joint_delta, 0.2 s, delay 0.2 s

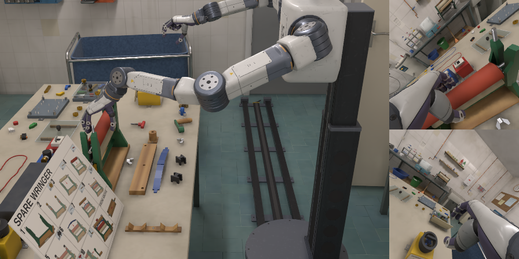R joints 84 89 -93 116 -154 34 -111, 574 -440 333, 49 -4 -87, 87 -8 50, 52, tips 15 13 124, 24 80 125, 7 80 125, -10 40 66, -22 39 59. L joints 65 19 -60 52 42 -58 30, 768 171 177, -1 -1 -100, -100 2 1, 64, tips 15 -7 124, 21 -86 126, 4 -86 125, -12 -87 122, -27 -86 110. Torso joints 781. Base. Camera 348 1574 882, 6 -89 -45, -100 -5 -2

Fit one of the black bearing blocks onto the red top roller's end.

R500500500500501500499500t500500500i500501500m500500500r500500500l500500500 L534514493530523459506501t500500500i500500500m500500500r500499500l499496499 B500500500
